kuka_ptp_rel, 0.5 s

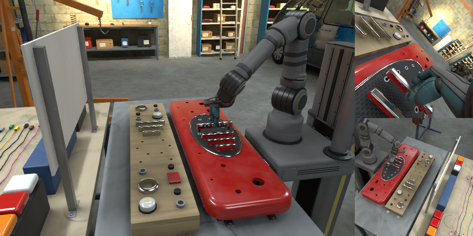R joints -27 -3 -6 129 -37 73 129, 344 -1 959, 0 -1 -100, 1 -100 1, 9, tips 13 28 104, 17 50 105, 3 51 105. Torso joints 520. Base. Camera 623 846 1374, -15 -90 -41, -99 16 0

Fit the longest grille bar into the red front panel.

PTP_REL {A1 0.36, A2 0.83, A3 -0.22, A4 1.31, A5 -0.62, A6 -2.42, A7 1.23}
GRIP(0.0)
SET_thumb({thumb_x -1.2, thumb_y -0.4, thumb_z 0.0})
